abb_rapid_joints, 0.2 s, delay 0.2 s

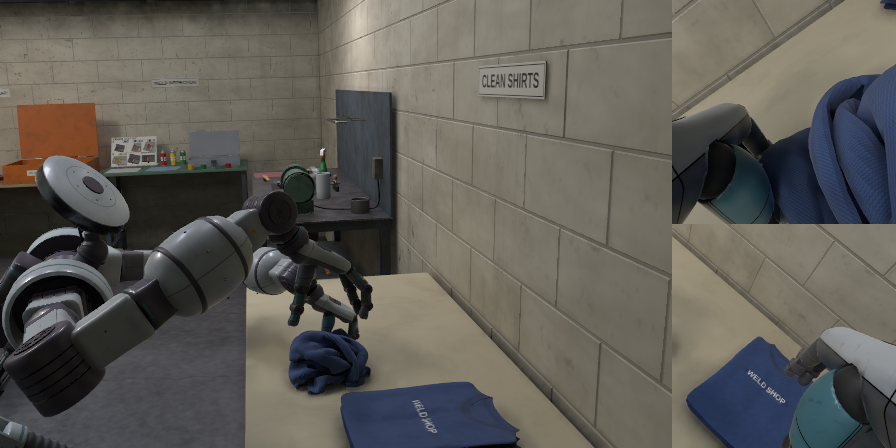R joints 42 97 22 107 93 -79 20, 626 -548 317, 0 0 -100, 100 0 0, 119, tips 21 -14 152, 30 130 154, 6 130 155. L joints 115 24 -80 98 48 -78 62, 820 -83 20, 1 -1 -100, -98 22 -1, 3, tips 20 -43 152, 26 -67 154, 6 -66 154. Torso joints 270. Base. Camera 233 -1720 774, 33 92 -22, 94 -34 -3
T_ROB_R: MoveAbsJ [42.0,96.7,22.5,107.4,92.7,-79.4,20.2], vmax, fine, tool0;
T_ROB_R: g_MoveTo 119.0;
T_ROB_R: Set_thumb [21.3,-13.5,151.9];
T_ROB_R: Set_index [30.0,129.5,153.6];
T_ROB_R: Set_middle [5.7,130.2,154.5];
T_ROB_L: MoveAbsJ [115.2,23.9,-79.7,97.9,47.9,-77.9,61.8], vmax, fine, tool0;
T_ROB_L: g_MoveTo 3.0;
T_ROB_L: Set_thumb [19.8,-42.8,151.9];
T_ROB_L: Set_index [26.5,-67.0,154.1];
T_ROB_L: Set_middle [5.9,-65.6,153.8];
Set_torso [269.8];
Set_base [0.0,0.0,0.0];

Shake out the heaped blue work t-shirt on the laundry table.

T_ROB_R: MoveAbsJ [41.9,96.8,22.4,107.3,92.8,-79.3,20.2], vmax, fine, tool0;
T_ROB_L: MoveAbsJ [115.1,23.9,-79.9,97.8,47.9,-77.9,61.6], vmax, fine, tool0;
T_ROB_L: g_MoveTo 0.0;
T_ROB_L: Set_thumb [25.5,-75.4,138.9];
T_ROB_L: Set_index [29.2,-44.5,144.2];
T_ROB_L: Set_middle [6.8,-54.6,148.8];
Set_base [0.0,0.1,0.0];
